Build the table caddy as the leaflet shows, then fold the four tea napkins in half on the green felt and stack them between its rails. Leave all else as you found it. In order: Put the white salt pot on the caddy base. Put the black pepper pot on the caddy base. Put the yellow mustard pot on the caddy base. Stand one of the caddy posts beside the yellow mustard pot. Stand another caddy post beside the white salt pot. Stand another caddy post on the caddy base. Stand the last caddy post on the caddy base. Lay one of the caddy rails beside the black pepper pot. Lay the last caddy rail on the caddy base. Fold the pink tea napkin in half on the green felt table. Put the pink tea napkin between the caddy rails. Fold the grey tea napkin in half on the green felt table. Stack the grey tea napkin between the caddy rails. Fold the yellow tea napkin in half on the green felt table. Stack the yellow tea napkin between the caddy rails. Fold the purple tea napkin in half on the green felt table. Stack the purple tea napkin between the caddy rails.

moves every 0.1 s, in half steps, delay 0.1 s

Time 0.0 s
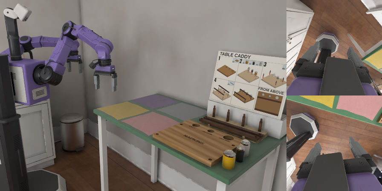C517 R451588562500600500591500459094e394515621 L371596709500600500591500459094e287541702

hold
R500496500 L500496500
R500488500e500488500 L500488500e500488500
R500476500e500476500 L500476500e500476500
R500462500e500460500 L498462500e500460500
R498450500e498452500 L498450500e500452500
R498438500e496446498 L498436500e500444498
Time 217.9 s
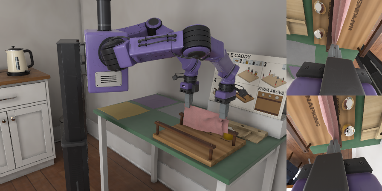C517 R592606508500600500575500566002e543515450 L559606545500600500425499434002e516509604

hold
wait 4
R500504500 L498504500
R498508500 L498508498502498500500
R498514500 L496514498
R496518498 L496518496
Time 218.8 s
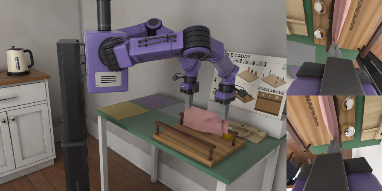C517 R592606508500600500575500566002e543516450 L559606545500600500425500434002e516510604

R494524494 L494524494
R492528492 L489526491
R487528489 L487528489500500498500
R483528485 L483528485
R479528483 L481528483
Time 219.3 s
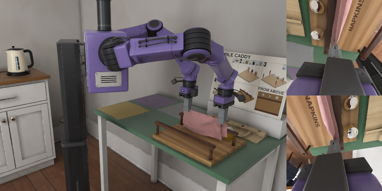C517 R591611507500600500575500566002e543518450 L558611544500600500425500433002e517512602

R479528479 L477528481
R477528479e493514478 L477528479e505516488
R477526479 L477526479
R475526479 L475526479
R475526479 L475526479
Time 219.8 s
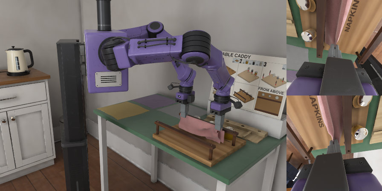C517 R586618503500600500575500566002e542520445 L554618540501600501425501433002e518514598

R475526479 L475526479
R477526479 L475526479
R475526479 L475526479
R475526479 L475526479
R475526479 L477524479
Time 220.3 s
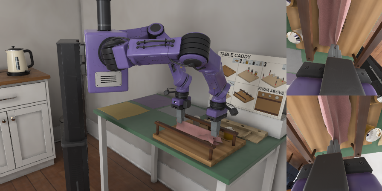C517 R581623498500600500575500566002e540521442 L548623535501600501425501433002e518516594

R477524479 L477524479
R477522479 L477522481
R479520483 L479522481
R481520483 L481518483
R481518483 L481518483e501516488
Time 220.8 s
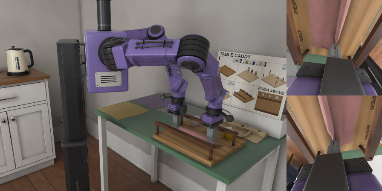C517 R576628494500600500575500566002e539523438 L543629531500600501425501433002e518519589

R483516483 L481516485e502516492
R481516485 L481516485e502518496
R483514487 L485514487e502520500
R485512489 L487512489e502520502
R492508492 L490508493e502518506
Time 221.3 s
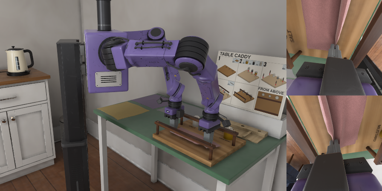C517 R572632490500600500575500566002e537524435 L539632527501600500425501434002e519522587

R494506494 L492506494e502516506
Re498504496
hold
hold
hold
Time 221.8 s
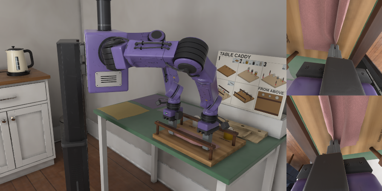C517 R571634489500600500575500566002e536525434 L538634526501600500425501433002e519525588

R496500498500500500515 L498500498500500500515
R494500494 L494500494
R492500492 L492500492
R492498492 L492500492
R494496496 L494496494
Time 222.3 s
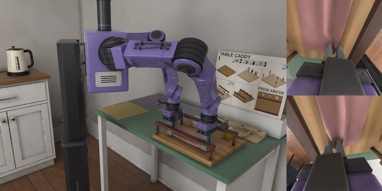C517 R570634488500600500575500566017e536525433 L537634525501600500425501434017e519525587

R496494498 L498494498
hold
hold
hold
R500496500 L500496500
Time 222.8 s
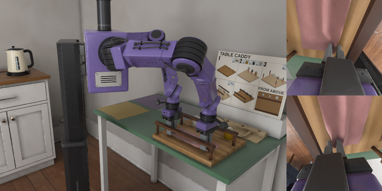C517 R569633488500600500575500566017e535524433 L536633525501600500425501434017e519524587

R500490500 L500490500
R500484500 L500484500
R500478500 L498478500
R500472500 L498472500
R502466502500500502500e491492490 L500464502500500502500
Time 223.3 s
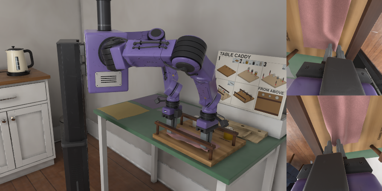C517 R569630487500600500575500566017e534523432 L536630525501600500425501433017e519523587

R500460504 L502460504
R504456508500500502504 L502456508500500502504
R507452510 L505452510e497474524
R507450512498498500503 L507448512500500500507
R507446516 L509446516
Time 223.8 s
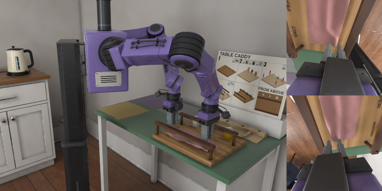C517 R570621489499600500575500566024e532520430 L537621526500600500425500433024e518517590

R509444518500500500503 L509444518500500500503
R511442519 L509444520
R511444519e496482502 L509444518
R509448518 L509450516
R507456514500500500503 L509456514500500500503
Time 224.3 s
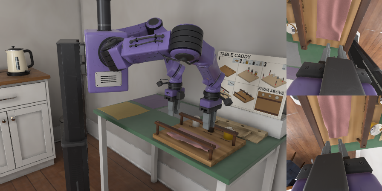C517 R572609492500600500575500566027e532515430 L539609530500600500425500433027e516509596

R505466510 L507466512
R504476508 L504476508
R502486504 L502486506
hold
hold
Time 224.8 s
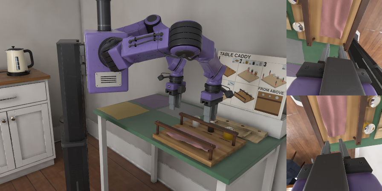C517 R573603494500600500575500566030e531512431 L540602532500600500425500433030e515505599

hold
R500508502
R500518502500500500506
R500532504
R502544502500500500506 L500500500
R502558504
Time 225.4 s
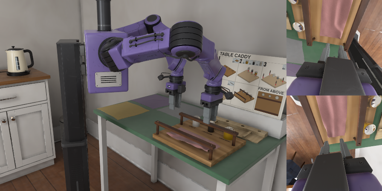C517 R573605495500600500575500566036e532513432 L540602532500600500425500433030e515505599

R502568504500498500506e521530517
R502574504e523534519 Le502506504
R502572504500498498503e521534521
R500568504500500498500e519530521
R500562504e517526521
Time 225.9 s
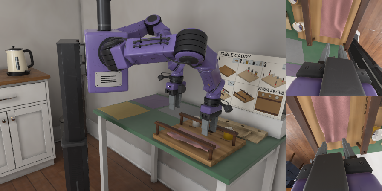C517 R574620495499600500574501567051e537519436 L540602532500600500425500433030e515506600

R500554504e513524515
R500546502e511524513
R500534502
R500526500
R500518500
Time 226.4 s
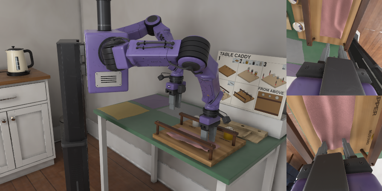C517 R574631496500600500574500567051e540524440 L540602532500600500425500433030e515506600

R500512500
hold
hold
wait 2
R500502500
R500504500
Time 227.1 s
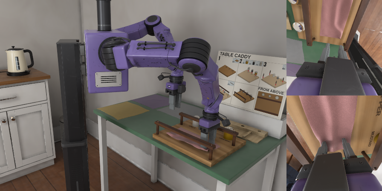C517 R574634496500600500574500567051e540525441 L540602532500600500425500433030e515506600

hold
R500504500
R500504500
R500504500500500500506
R500504502
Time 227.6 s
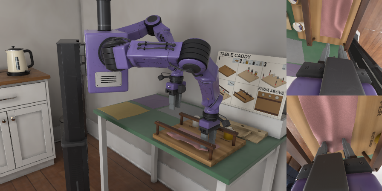C517 R574635496500600500574500567051e540526441 L540602532500600500425500433030e515506600

R502504504500500500504
R504504504
R504504504500500500504
R504504504
R504502504500500500505
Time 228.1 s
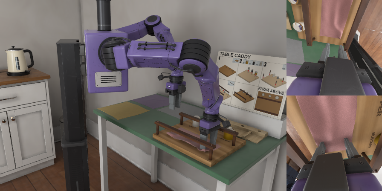C517 R575635497500600500574500567065e541526442 L540602532500600500425500433030e515506600

R504502504
R506504504500500500504
R506504506
hold
hold
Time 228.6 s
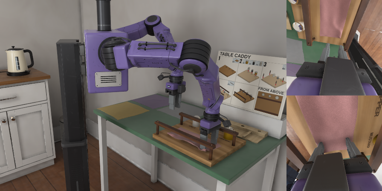C517 R576635497500600500574500567074e541526443 L540602532500600500425500433030e515506600

R502502502
hold
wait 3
R500498500
R500494500
R500486500
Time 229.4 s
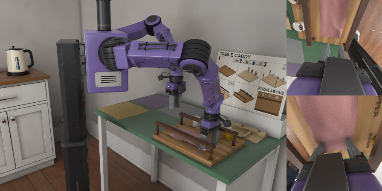C517 R576635498500600500574500567074e542526443 L540602532500600500425500433030e515506600

R498478500500500500497
R498466500
R498458498500500500497
R498448498
R498442496500500500495
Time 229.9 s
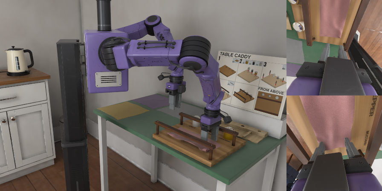C517 R576630498500600500574500567068e541523442 L540602532500600500425500433030e515506600

R498436496e483470479
R498430496500500500495e481476475
R496426496
R494426494500500502495
R496432494
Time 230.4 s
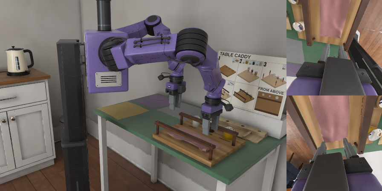C517 R575616497501600500574499567058e536517436 L540602532500600500425500433030e515506600

R496442496498500502495
R498456498
R498468498
R500482498500500500500
hold
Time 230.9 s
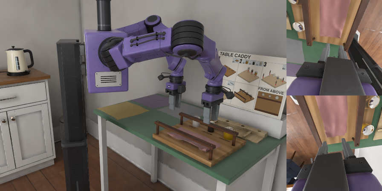C517 R575604496500600500574500567048e533512433 L540602532500600500425500433030e515506600

hold
R500500500500500500497
R500500500500500500497
hold
hold
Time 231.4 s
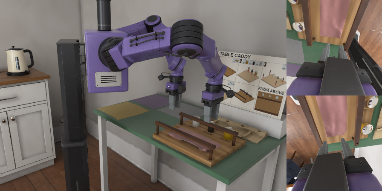C517 R575603496500600500574500567045e533511433 L540602532500600500425500433030e515506600

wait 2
B500500504
B500500515
B500500531
R500500504 B500500546
L500500506 B500500559
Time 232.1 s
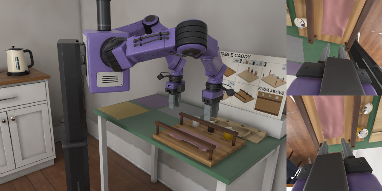C517 R576603503500600500570500571045e536511436 L540602537500600500429500429030e512506603

R500498506 B500500568
R498498504 L498500504500498500500 B500500573
B500500573
B500500570
R500500500 B500500563
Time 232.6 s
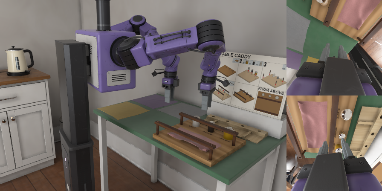C517 R579603537500600500551500586045e556511461 L535603561500600500450500414030e493506617

B500500552
R500500498 B500500537
L502500498 B500500521
L502500496
R502500494 L502500494500502500500
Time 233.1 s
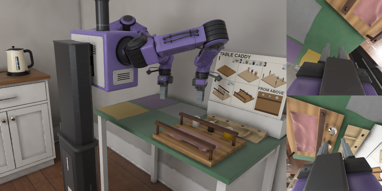C517 R576603556500600500538500593045e566511481 L530603574500600500463500407030e478506624

hold
hold
hold
hold
R500502506500502500500 L503502510500502500500
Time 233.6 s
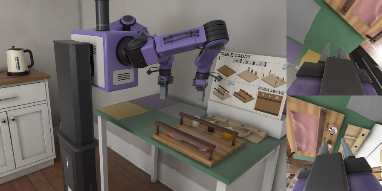C517 R577603556500600500538500593045e566511481 L530603573500600500462500408030e478506624

R501502514500506500500 L505502522500504500503
R501506526500508500500 L510506540500508500500
R502506536500512500500 L513508553500512500500
R501510548500516500500 L518510571500516500500
R501510554500518500500 L520512581500518500503e480528543
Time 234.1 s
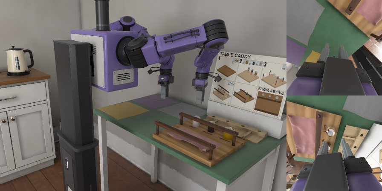C517 R577604560500600500543500590045e567511485 L532604580500600500457500410033e476507627

R501512558500520500500 L523512589500520500500
R501512560500520500500 L523512591500520500500
R501512560500522500500 L525512593500520500500
R501512560502520500500 L525512591500520500504
R503510560502520500500 L525512591500520500500e482534531
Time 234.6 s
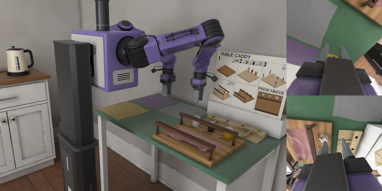C517 R577607573500600499557501582045e567511499 L537606599500600499444499417040e472513635

R503512560502520500500 L523514591502522500500e483534527
R503512560500522498500 L523514591502520498500e483532525
R501514560500522498500 L523514591502520498504e485532521
R503512560500520498500 L525514589500520500500
R503514558502520500500 L524516585500520500500
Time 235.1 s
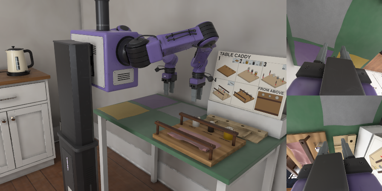C517 R578609586500600499569500572045e565513512 L542609619500600500431500427044e468520641

R507520554502518500500 L524520577500518500500
R509526550502516500500 L522528571502516500500
R512534545e488542543 L521534561
R514540541 L521540553
R516548537 L520546543
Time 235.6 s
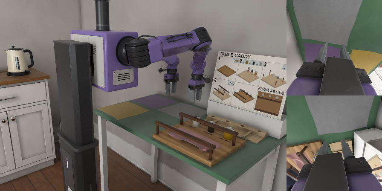C517 R580615597500600500577500564045e562519524 L547615635499600500423499436044e469528641

R518550535 L520550537
R518548531 L520548531
R517542525 L515542525500500498500
R513532519 L513532519
R509522514 L509522514
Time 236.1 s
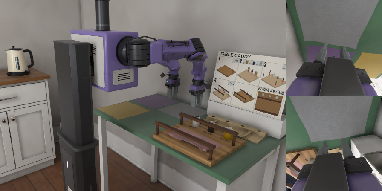C517 R583625604500600500577501564045e558531533 L551625643499600500423499436044e473537637

R505512510 L504512508
R502506504
hold
L500500500
hold
L500502500
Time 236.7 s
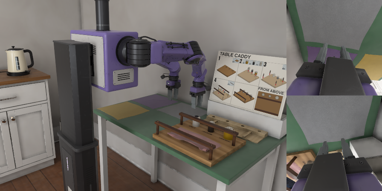C517 R584627606500600500577500564045e556535536 L552627644500600500423500436044e475540635

R500510500e500514498 L500510500e498516502
R500526500e500530500 L500526500e498532502
R500546500e500548500 L500544500e498548502
R500554500e500554500 L500554500e500554500
R500554500e500554500 L500554500e502554500
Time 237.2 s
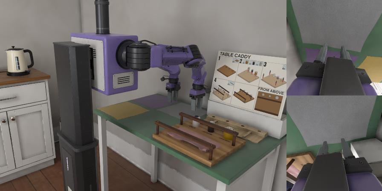C517 R584632606500600500577500564045e556539536 L552632644500600500423500436044e474545635

R500542500e500546500 L500544500e500546502
R500526500 L500526500
hold
hold
hold
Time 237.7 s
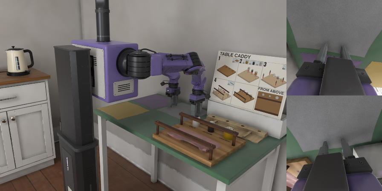C517 R584639606500600500577500564045e557547535 L552639644500600500423500436044e474553635

hold
R500500500
hold
R500502500 L500502500
R500504500 L500504500
R500506500 L500508498
R500506500 L500508500
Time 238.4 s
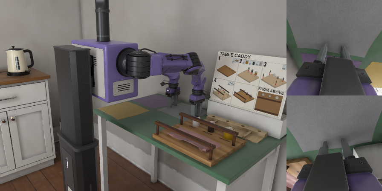C517 R584640606500600500577500564045e556548536 L552640644500600500423500436044e474554635

R500508500 L500510500
R498508500500500500495 L498508500500500500496
R498508498 L498508498
R500508498 L498510500
hold
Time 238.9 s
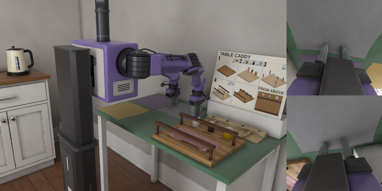C517 R584641606500600500577500564045e556549536 L552641644500600500423500436040e475554634

R500508500 L498508500
hold
R500508500500500500495 L500508500500500500495
hold
R502506500500500500497 L500508500500500500497
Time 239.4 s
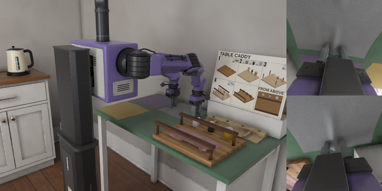C517 R584641606500600500577500564035e556549536 L552641644500600500423500436035e475555634

hold
R502508502500500500495 L500508502500500500495
hold
R502508502500500500495 L500508502500500500495
hold
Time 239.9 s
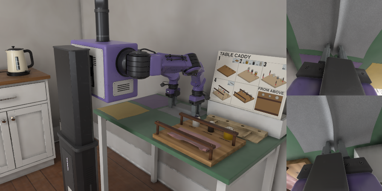C517 R584641606500600500576500564023e556549536 L552641644500600500423500436023e475554634

R502508502500500500495 L502508502500500500495
hold
R502508500500502500497 L502508502500500500497
hold
R502506500500500502495 L500508502500500500495
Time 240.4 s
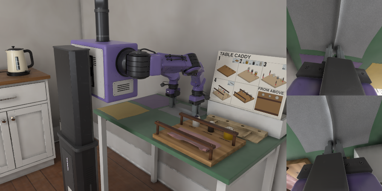C517 R584641606501600500577500564016e556549536 L552641644500600500423500436016e475555634

hold
R502508502500500500497 L500510502500500500497
hold
R502508500500500500497 L500508502498500500497
hold
